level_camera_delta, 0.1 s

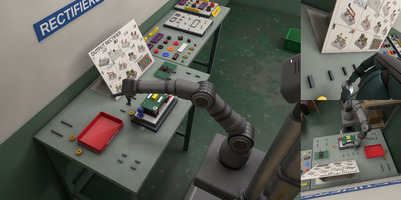R -104 933 929, -1 100 0, -1 0 100, 8, tips 15 24 91, 15 52 92, 6 36 55. Base. Camera 1032, 0 71 71, 100 0 0

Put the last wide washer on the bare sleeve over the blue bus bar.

R566475480500500499492t500506497i501493497m500500498 B500500500
